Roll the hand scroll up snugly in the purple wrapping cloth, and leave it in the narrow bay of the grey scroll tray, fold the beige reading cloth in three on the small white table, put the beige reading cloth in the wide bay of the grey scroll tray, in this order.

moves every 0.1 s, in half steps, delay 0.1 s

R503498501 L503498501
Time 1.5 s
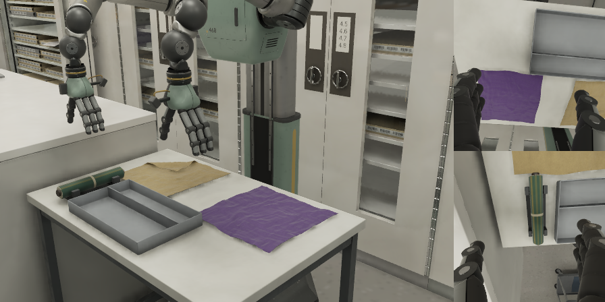C520 R385606620500600500571500429126t500425645i523574647m500574647r477574647e393508690 L471597545501600500429501570126t500576645i523426647m500426647r477426647e481489613

B501504501
B503513505
B505526509
B507538513
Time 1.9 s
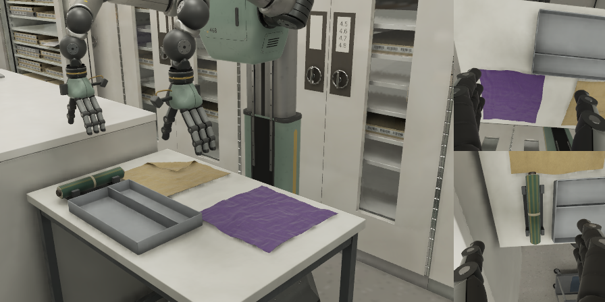C520 R387606617500600499572499430126t500425645i523574647m500574647r477574647e395508687 L474596542501600499428501570126t500576645i523426647m500426647r477426647e483490610

B508549516
B510556519
B511560521
B511561521
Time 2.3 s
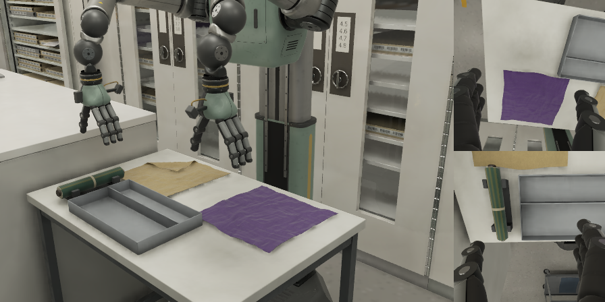C520 R407606590500600500575500434126t500425645i523574647m500574647r477574647e408508664 L497597520501600500425501566126t500576645i523426647m500426647r477426647e500490591

B510559520
R500498506 B509552518
B508545516
B506535512
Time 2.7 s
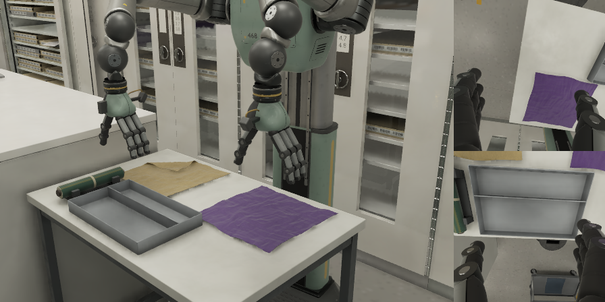C520 R429606563500600500579500439126t500425645i523574647m500574647r477574647e426508637 L523597498500600500421500561126t500576645i523426647m500426647r477426647e522489570

B504524509
B502510504
hold
hold
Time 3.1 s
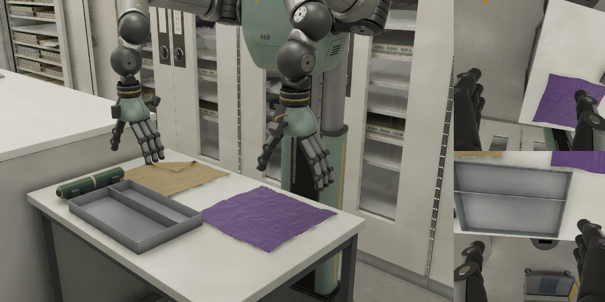C520 R437606554499600500580500440126t500425645i523574647m500574647r477574647e434508625 L533597491500600500419500559126t500576645i523426647m500426647r477426647e532489561

hold
hold
hold
hold
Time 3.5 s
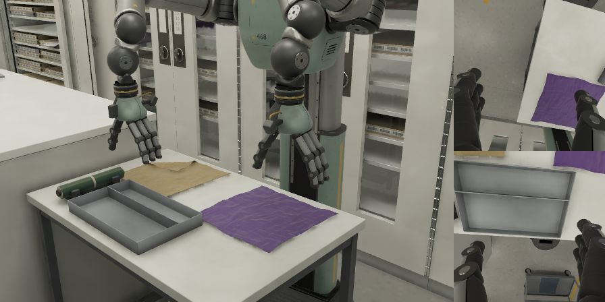C520 R436606555500600500580500440126t500425645i523574647m500574647r477574647e434508625 L531596493501600500420501559126t500576645i523426647m500426647r477426647e532490561

hold
hold
hold
Rt500501500i500499500m500499500r500499500 L503502495498504500500t500499500i500501500m500501500r500501500
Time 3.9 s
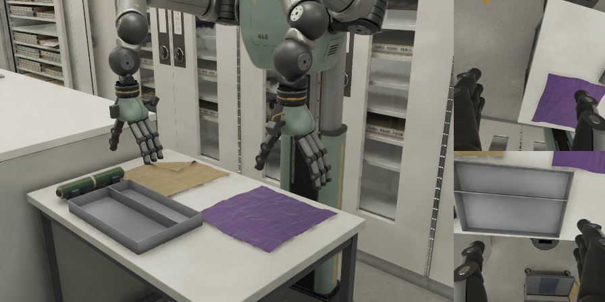C520 R436606555500600500580500440126t500425645i523574647m500574647r477574647e434508625 L532597492501600500420501559126t500576645i523426647m500426647r477426647e532490561

R502498502t500504500i500496500m500496500r500496500 L508506482498510500500t500495500i500505500m500505500r500505500
Rt500508500i500492500m500492500r500492500 L517514464496520499500t500492500i500508500m500508500r500508500
Rt500510500i500490500m500490500r500490500 L522522448493530497500t500490500i500510500m500510500r500510500
Rt500510500i500490500m500490500r500490500 L529530435491538494500t500490500i500510500m500510500r500510500
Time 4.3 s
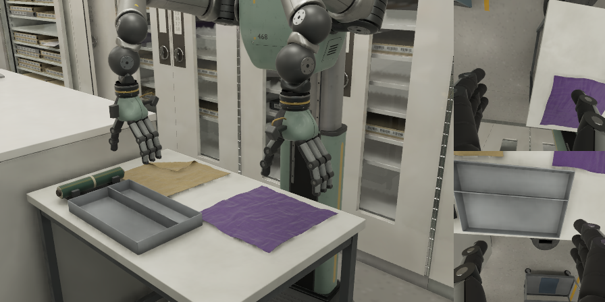C520 R436606555500600500580500440119t500430645i523567647m500567647r477567647e434508625 L534599486501600498427503568120t500570645i523433647m500433647r477433647e533492558

Rt500508499i500490499m500490499r500490499 L533532426488544490500t500491500i500510500m500510500r500510500
Rt500507499i500489499m500489499r500489499 L533532424485550485500t500493500i500511500m500511500r500511500
Rt500506500i500489500m500489500r500489500 L528530429484552481500t500494500i500511500m500511500r500511500
Rt500507500i500489500m500489500r500489500 L523530434483552479500t500494500i500511500m500511500r500511500
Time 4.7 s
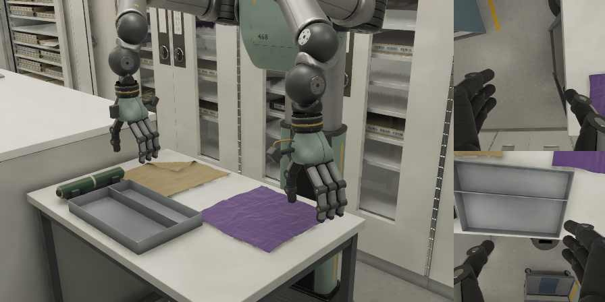C520 R436606554500600500580500440097t500440645i523554646m500554646r477554646e434508625 L540606469508599487456515588097t500560646i523445647m500445647r477445647e535504550

Rt500507500i500489500m500489500r500489500 L519528437485550479500t500493500i500511500m500511500r500511500
Rt500509500i500495500m500495500r500495500 L516524439485550477500t500492499i500511500m500511500r500511500e501554487
Rt500509500i500495500m500495500r500495500 L517524443484550475500t500491499i500512500m500512500r500512500
Rt500510500i500496500m500496500r500496500 L513524446486548472500t500491500i500512500m500512500r500512500
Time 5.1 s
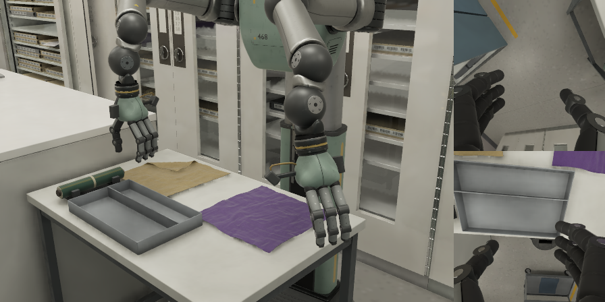C520 R436606555500600500580500440079t500447645i523544646m500544646r477544646e434508625 L544612454517595472496529596077t500553645i523458647m500458647r477458647e535516547

Rt500510500 L512522448486546472500t500490500i500512500m500512500r500512500
Rt500506500i500495500m500495500r500495500 L510520451486546472500t500490500i500505500m500505500r500505500
Rt500498499i500499500m500499500r500499500 L509520453488546470500t500490500i500505500m500505500r500505500
Rt500500499 L507520456488546470500t500490500
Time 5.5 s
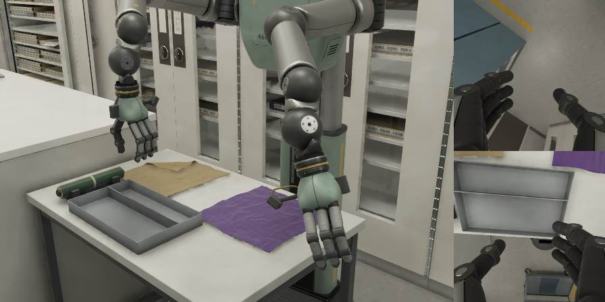C520 R436606555500600500580500440066t500456645i523540646m500540646r477540646e434508625 L547618442524587456536534587056t500542645i523469647m500469647r477469647e534529547

Rt500501500i500501500m500501500r500501500 L505518456488546470500t500489500
Rt500513499i500495500m500495500r500495500 L502518459487546468500t500497499i500503499m500503499r500503499
Rt500501500i500501500m500501500r500501500 L502518463487544466500t500488497i500508498m500508498r500508498
Rt500501500i500501500m500501500r500501500 L501516465487544466500t500498500i500501500m500501500r500501500
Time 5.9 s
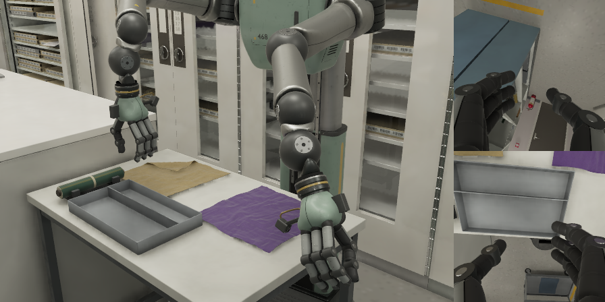C520 R436606555500600500580500440061t500460645i523538647m500538647r477538647e434508625 L547622432526576441571527565044t500534645i523472647m500472647r477472647e535542547

L497514466487544466500t500497500i500501500m500501500r500501500e517552503
L498514470487542466500t500500501i500496501m500496501r500496501
L496514472485542466500
L497512474485542466500e533574509
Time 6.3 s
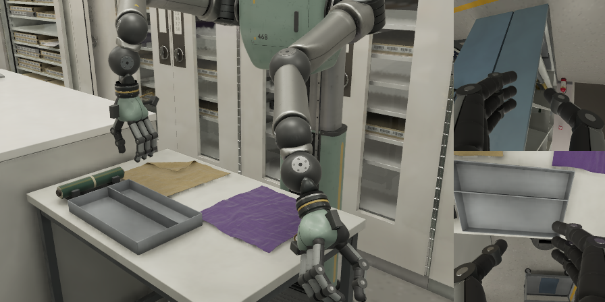C520 R436606555500600500580500440063t500459645i523540646m500540646r477540646e434508625 L546625424522563426593510536039t500530645i523474646m500474646r477474646e538553549

L495512477484542464500i500499500m500499500r500499500e543580509
L494514481484542464500e549576508
L492510481485542466500e552566505
L493508485485540466500e556558503
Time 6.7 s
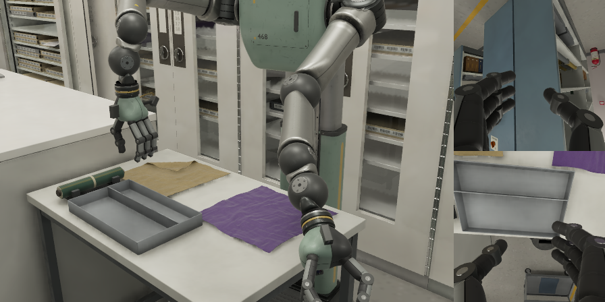C520 R436606555500600500580500440063t500459645i523540646m500540646r477540646e434508625 L544628418511550414599486505040t500530645i523472647m500472647r477472647e545570553

L492506489485542466500e553552501
L490506492487542466500e557544500
L491502494487542466500e560538495
L489502498487544466500e562532495
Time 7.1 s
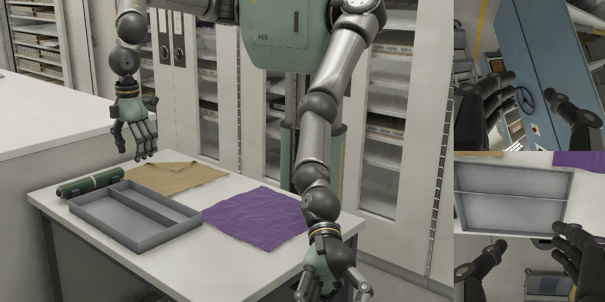C520 R436606555500600500580500440063t500459645i523540646m500540646r477540646e434508625 L541630415495540409589460478040t500530645i523472647m500472647r477472647e556582554

L490502502487544466500e564526493
L491500506487542466500e565520488
L492498510488542464500e565514486
L491496514488542464500e564508484
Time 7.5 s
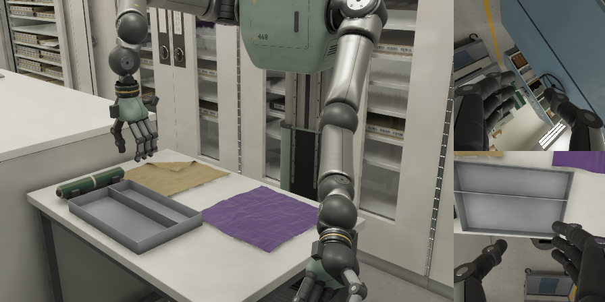C520 R436606554500600500580500440063t500459645i523540646m500540646r477540646e434508625 L538631415476536410564436457040t500530645i523472647m500472647r477472647e569589554

L489496517489542466500e564502482
L490496521491542465500
L491494524492542463500e561492479
L492492528492544463500
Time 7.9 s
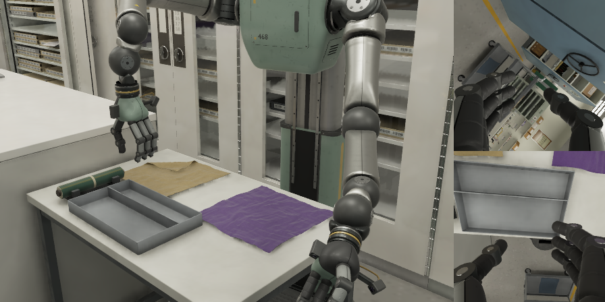C520 R436606554500600500580500440063t500459645i523540646m500540646r477540646e434508625 L535632419458538418528419448040t500530645i523472647m500472647r477472647e583592552

L493494534494544462500
L492492540494542462500e552480477
L493492544496542462500e548478478
L495494552500542461500
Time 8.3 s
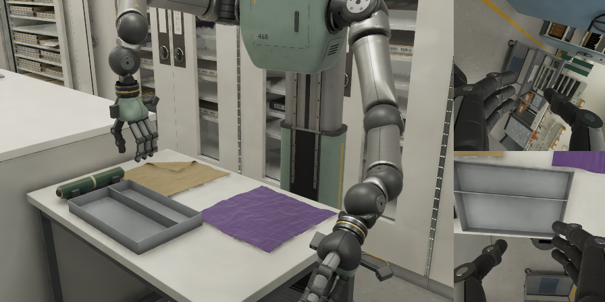C520 R436606554500600500580500440063t500459645i523540646m500540646r477540646e434508625 L533631427447549431486415450040t500530645i523472647m500472647r477472647e597589549

L495492562502540461500
L497492572504538462500
L499490582509536463500
L505490591513528467500
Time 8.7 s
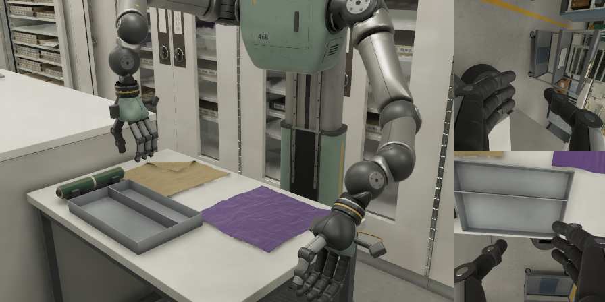C520 R436606554500600500580500440063t500459645i523540646m500540646r477540646e434508625 L532631441446566449448425458040t500530645i523472647m500472647r477472647e606587547

R497500507 L509490600518522468500e508496498
R486506521 L513492608520514471500
R473514536500502500500 L515492611521506475500
R460524553500504500500 L520492614520502477500e512494498
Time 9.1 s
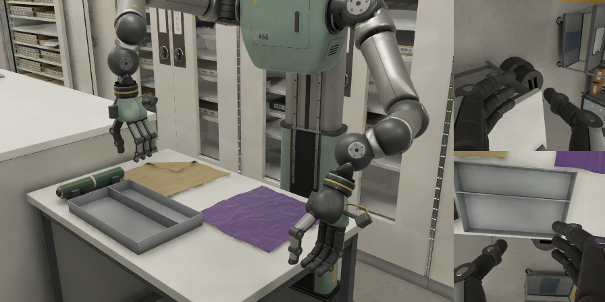C520 R434607557500600500580500440063t500459645i523540646m500540646r477540646e433508626 L535631464457584465427446458040t500530645i523472647m500472647r477472647e610586547

R450528566500506500500 L522490612519498482500e533472483
R447530570 L524490612519494484500e562436464
R447530570500504500500 L528492613519494484500e572408452
R449530568500506500500 L534496613519492484500e562402456
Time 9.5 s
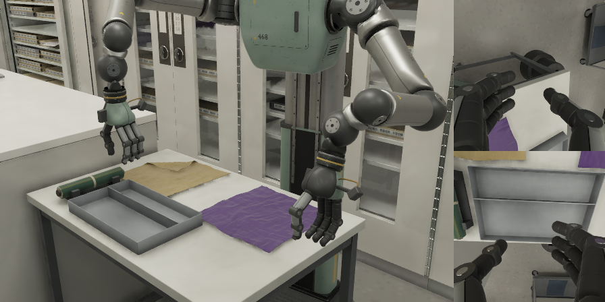C520 R424613570500600500578500437063t500459645i523540646m500540646r477540646e425511637 L541630488471593476421463451040t500530645i523472647m500472647r477472647e620580545

R449530568 L538498613518490486500e546410466
R447528568500504500500 L536496613518490488500e531422473
R447528568498506500500 L534496613518490488500e519430475
R449530568500506500500 L532496614516490488500e510442479
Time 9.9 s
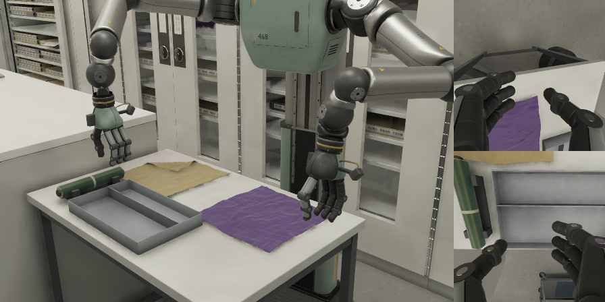C520 R412620585500600500575500434063t500459645i523540646m500540646r477540646e419514649 L550631513484598486421479442040t500530645i523472647m500472647r477472647e632561538

R449530566500504500500e484530550 L532494614514490489500e503452483
R449530566500504500500e484532550 L533494609514490489500e496454482
R449528568500504500500 L536492603512490489500e492458483
R447528568500506500500 L535492589511492492500e493464487
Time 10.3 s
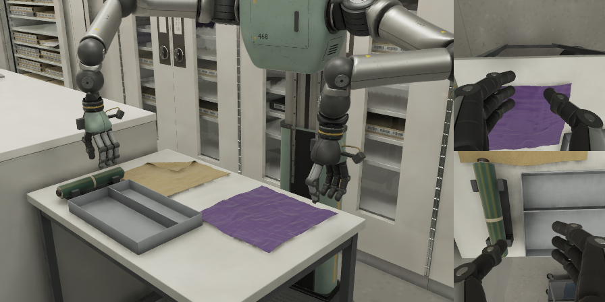C520 R400627600500600500573500432063t500459645i523540646m500540646r477540646e415519662 L559630537494600494424492435040t500530645i523472647m500472647r477472647e634549534

R450528564 L531492569509494492500e494474489
R460524553500504500500e495526534 L522494546507496494500e490480492
R470518541e498526527 L514496528505496497500e493488495
R486508521 L506498511
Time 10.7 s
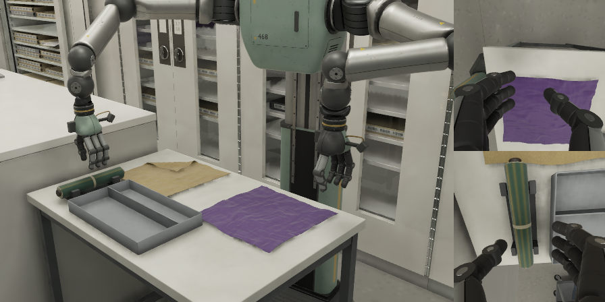C520 R390633612501600500571499429063t500459645i523540646m500540646r477540646e414523671 L565629550499600499427499432040t500530645i523472647m500472647r477472647e633542532

L503498504502500500500
hold
hold
hold
